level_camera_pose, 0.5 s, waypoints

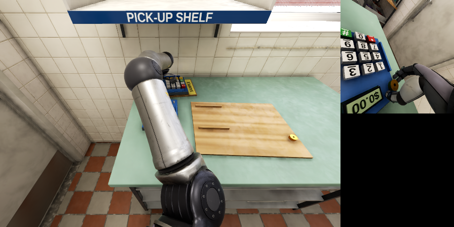R -102 418 516, 0 100 0, -90 0 -44, 33, tips 13 17 104, 20 62 105, 5 62 105, -9 34 55. Base. Head -67 45. Camera 458, 0 70 71, 100 0 0
R475604379500600500410500456033t500500500i500500500m500500500r500500500 B500500500 E500500

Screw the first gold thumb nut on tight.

R475604379500600500410500457025t500504500i500495500m500496500
